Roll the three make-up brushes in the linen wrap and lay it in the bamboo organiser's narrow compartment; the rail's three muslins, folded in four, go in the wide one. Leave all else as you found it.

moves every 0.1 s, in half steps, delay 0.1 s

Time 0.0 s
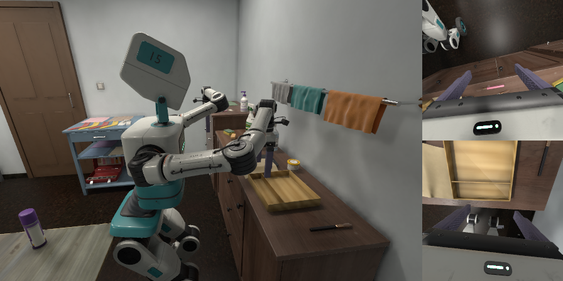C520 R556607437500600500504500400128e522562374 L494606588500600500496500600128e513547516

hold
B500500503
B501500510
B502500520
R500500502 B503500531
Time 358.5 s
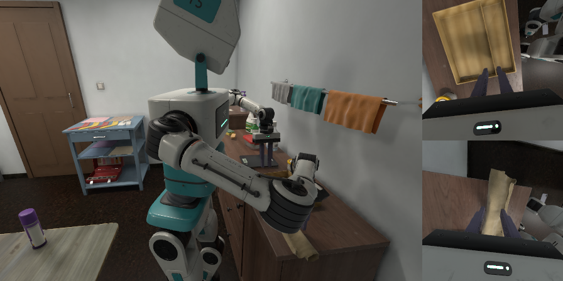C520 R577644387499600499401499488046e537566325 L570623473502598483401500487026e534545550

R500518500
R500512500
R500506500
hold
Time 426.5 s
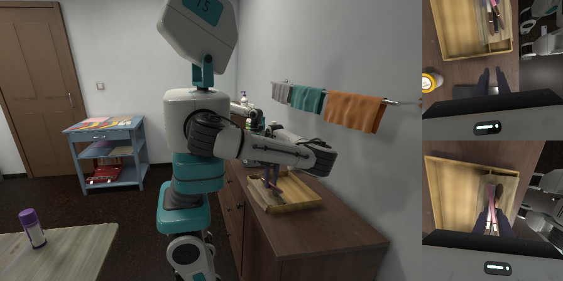C520 R566635443500600500402500480027e573563369 L564628494503597476402498480020e504554558

R490516499
R496514500
R498510500
R500510500
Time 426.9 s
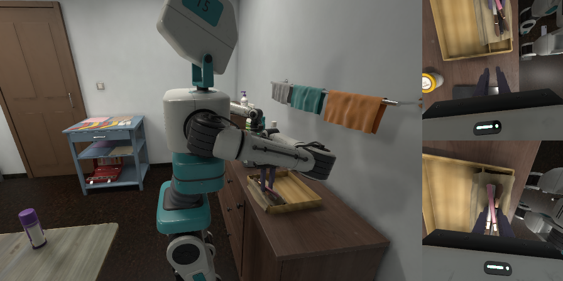C520 R564639443500600500402500480027e573565369 L564628494503597476402498480020e504554558

R502512500
R502514500
R502514500
R504512502
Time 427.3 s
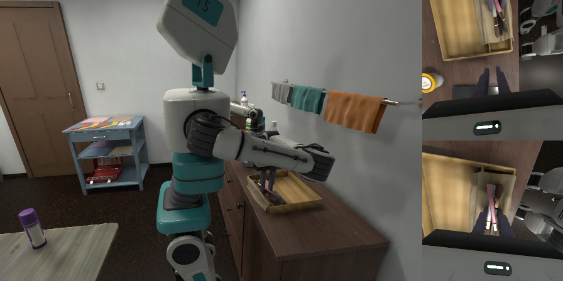C520 R564642443500600500402500480027e572566369 L564628494503597476402498480020e504554558

R506512503
R504512500
R502512500
R500510500
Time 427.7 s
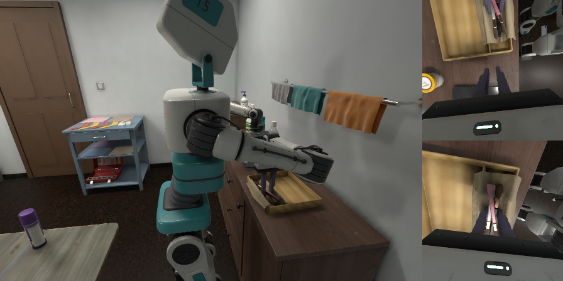C520 R565644443500600500402500480027e572568369 L564628494503597476402498480020e504554558

R500506500
R500502500
hold
hold
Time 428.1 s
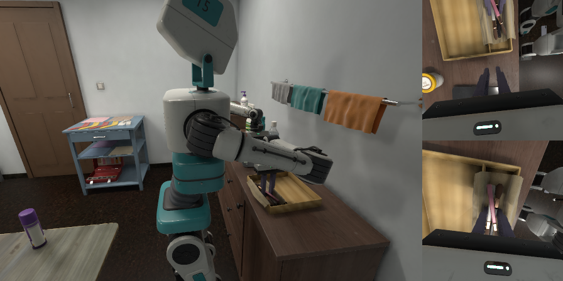C520 R565646443500600500402500480027e572568369 L564628494503597476402498480020e504554558

hold
hold
hold
hold
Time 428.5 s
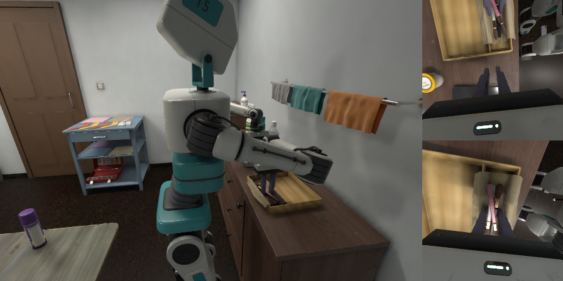C520 R565646443500600500402500480027e572568369 L564628494503597476402498480020e504554558

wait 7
R500500500500500500506
hold
hold
hold
hold
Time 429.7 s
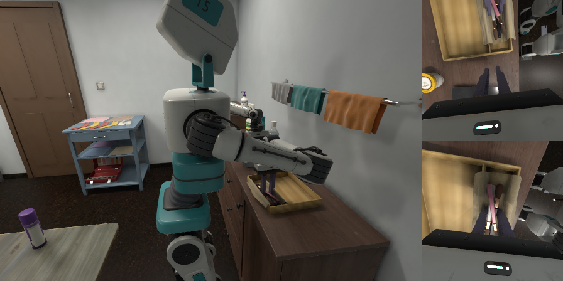C520 R565646443500600500402500480033e572568369 L564628494503597476402498480020e504554558

hold
hold
R500494500
R500488500
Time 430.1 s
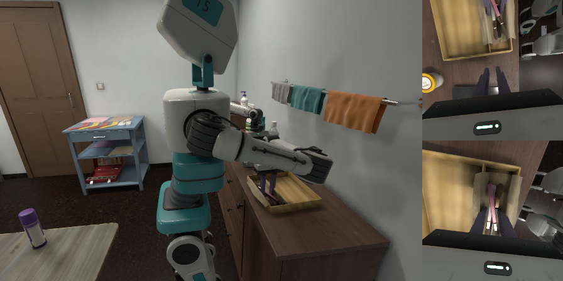C520 R565645443500600500402500480033e572568369 L564628494503597476402498480020e504554558

R500486500
R500490500
R500494500
hold
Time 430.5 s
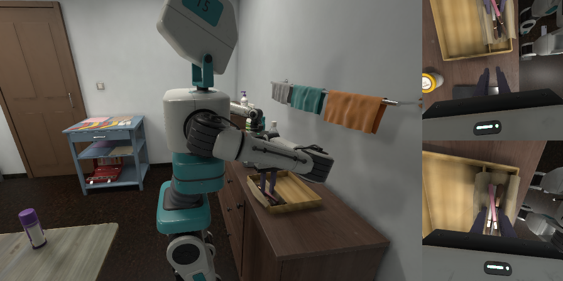C520 R565643443500600500402500480033e572567369 L564628494503597476402498480020e504554558

hold
R500500500500500500490
hold
hold
hold
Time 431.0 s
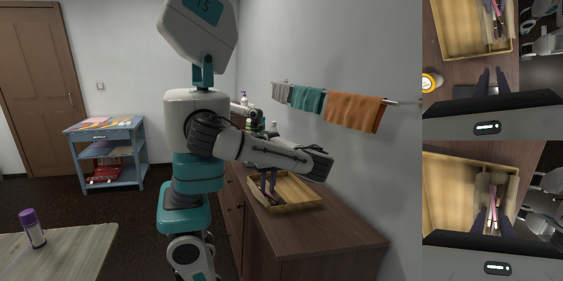C520 R565643443500600500402500480028e572567369 L564628494503597476402498480020e504554558

hold
hold
R500500500500500500489
hold
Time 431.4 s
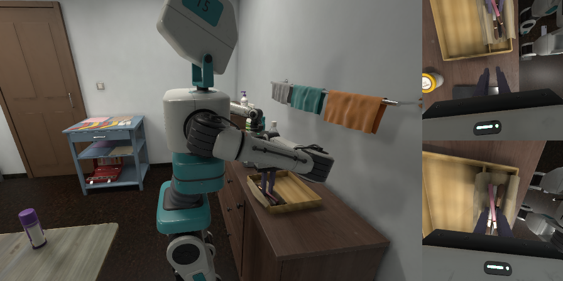C520 R565643443500600500402500480012e572567369 L564628494503597476402498480020e504554558

hold
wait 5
R500498500500500500510
hold
hold
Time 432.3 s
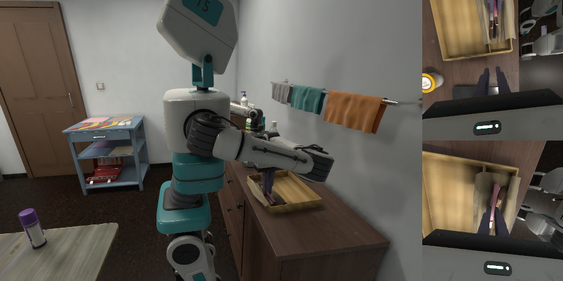C520 R565642443500600500402500480020e572567369 L564628494503597476402498480020e504554558

hold
hold
hold
R500490500
R500476500
